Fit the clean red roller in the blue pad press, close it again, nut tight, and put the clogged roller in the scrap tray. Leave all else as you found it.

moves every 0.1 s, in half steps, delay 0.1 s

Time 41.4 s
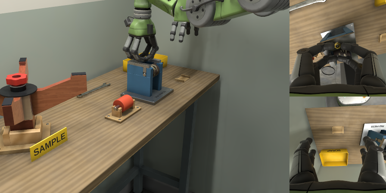C523 R544563560500600500448500415126t518426647i518574647m482574647r482426647e604523517 L501578519500600500576500565010t518512630i518486630m482493630r482507630e545523455

hold
L502498500500492500500t500494497i500509496m500507496r500493496
L506498503500452500500
L511500509500410502500
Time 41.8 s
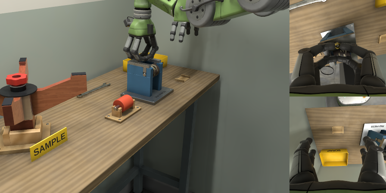C523 R544563560500600500448500415126t518426647i518574647m482574647r482426647e604523517 L502578519500600500566500575008t518511630i518487630m482494630r482506629e545523456

L509500513500388502500
L505498514500384500500
L501498514500384500500
L499500512502384500500
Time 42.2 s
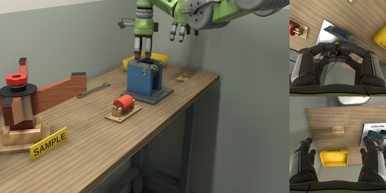C523 R544563560500600500448500415126t518426647i518574647m482574647r482426647e604523517 L503578523500600499487501599008t518512631i518488630m482494630r482506629e544525459

L495498510502384500500
L491498509500382500500
L489500507500382500500
L488500503500382500500
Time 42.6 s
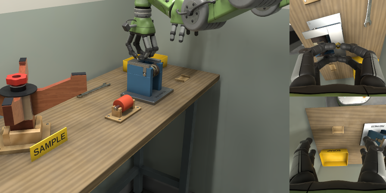C523 R544563560500600500448500415126t518426647i518574647m482574647r482426647e604523517 L501578526500600500415500553008t518512631i518488630m482494630r482506629e542526462

L486498499500384500500
L486500495500384500500
L485500491502384500500
L487498489502382500500
